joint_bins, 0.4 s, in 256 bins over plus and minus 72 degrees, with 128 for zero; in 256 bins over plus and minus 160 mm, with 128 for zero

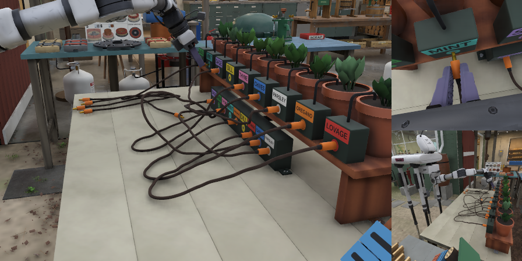R joints 7 106 -101 75 -101 72 71, 889 300 143, 52 0 -85, 0 -100 0, 12. Torso joints 586. Base. Camera 545 -944 388, 24 90 -36, 97 -26 0

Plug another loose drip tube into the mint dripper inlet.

126 126 128 121 129 127 122 1 128 128 128 128
